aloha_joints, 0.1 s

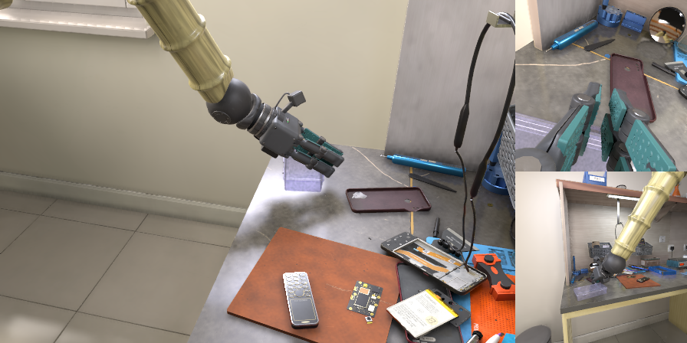R joints 135 -8 -11 108 -92 -38 -32, 800 -429 58, 37 -76 -53, -90 -43 -1, 13. Torso joints 449. Camera -14 -713 563, 74 41 -53, 48 -88 0
[2.358, -0.148, -0.184, 1.884, -1.597, -0.655, -0.558, 0.11, 0.449]

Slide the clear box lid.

[2.318, -0.207, -0.187, 1.914, -1.714, -0.792, -0.385, 0.08, 0.449]
